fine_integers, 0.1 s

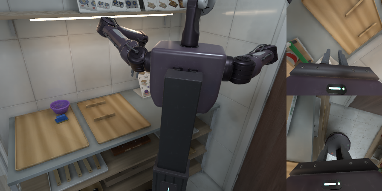R 339 -122 162, 0 -1 -100, -45 -89 0, 42. L 476 373 277, 0 13 -99, 1 99 13, 26. Base. Camera -780 -20 823, 85 22 -48, 26 -96 2
33913,-12195,16231,30519,-7243,92,4201,47581,37303,27750,-110,-31317,-2004,2610,0,0,0

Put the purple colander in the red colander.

33912,-12213,16228,30516,-7241,103,4201,45401,42016,26079,575,-31250,-2263,2610,-5,11,3
